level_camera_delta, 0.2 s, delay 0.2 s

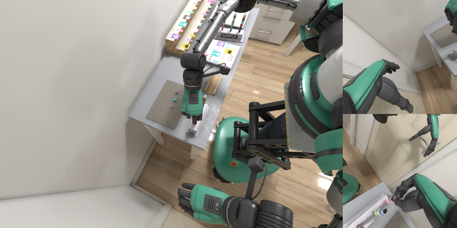R 43 575 236, 0 100 0, -4 0 -100, 4, tips 15 37 124, 24 56 125, 7 56 125, -10 41 59, -21 39 53. L 42 520 -37, 0 100 0, 98 0 -22, 96, tips 15 12 123, 21 -106 124, 4 -106 125, -13 -107 122, -28 -104 102. Base. Camera 1537, -9 92 39, 100 10 0

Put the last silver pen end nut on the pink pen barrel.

R502500499500574500496t502509497i499495498m500496498r500502497l500501498 L500500500 B500500500
